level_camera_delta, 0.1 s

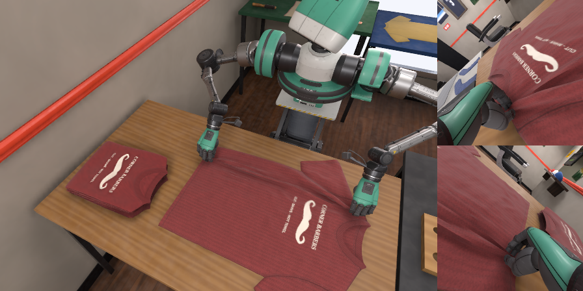R -56 931 776, 0 100 -1, -45 0 -89, 1, tips 16 42 122, 20 59 125, 3 57 124, -13 54 122, -28 55 109. L 475 931 518, 0 100 -1, 44 1 90, 0, tips 14 -43 122, 17 -59 125, 4 -57 124, -13 -55 122, -28 -56 109. Base. Camera 1746, -2 74 67, 100 3 0

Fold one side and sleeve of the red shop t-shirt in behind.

R497493497502499500499t503527486i499479492m501491496r500500499l500501500 L501492496502500498499t505472485i503519492m500508497r500500499l500500500 B500500500
